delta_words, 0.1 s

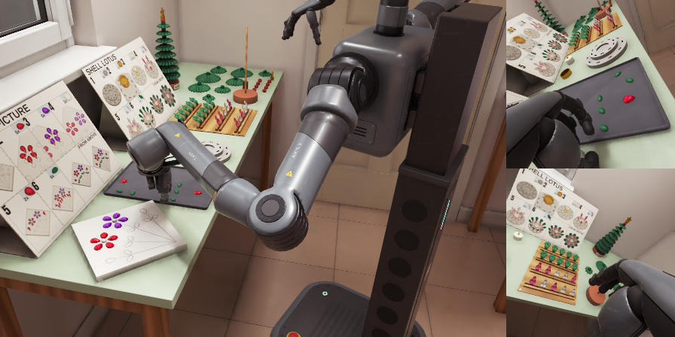R 170 359 1471, 0 100 -1, -83 0 55, 96, tips 17 -13 122, 29 106 123, 6 107 125, -18 107 121. L -208 647 958, 7 100 1, 20 0 -98, 11, tips 17 -27 108, 26 -65 109, 6 -44 74, -13 -41 67. Camera 1455, 1 50 86, 100 -3 0

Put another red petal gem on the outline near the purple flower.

R right 0t500500500 L right 37 down 10 away 45 cw 6 open 1t500500500i500500500m500500500r500500500
